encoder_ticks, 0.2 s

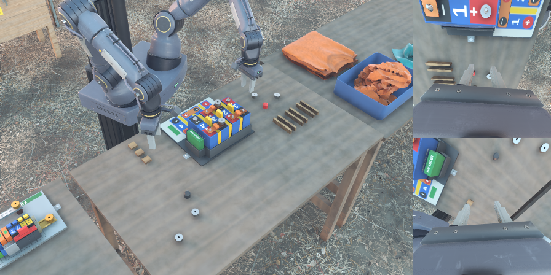R joints 11 7 -8 108 -21 59 -29, 371 -366 216, 1 0 -100, 34 -94 0, 57. L joints 9 42 30 96 -45 62 -70, 488 135 139, 0 0 -100, -92 39 0, 38. Torso joints 584. Base. Camera 992 -1107 1213, -34 60 -72, 87 49 0
2172,2128,1956,3282,1813,2721,1721,57,2154,2523,2391,3135,1532,2751,1250,38,584,0,0,2048

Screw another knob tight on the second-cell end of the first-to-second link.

2172,2128,1956,3282,1813,2720,1721,57,2200,2498,2357,3153,1543,2717,1385,41,585,0,0,2048
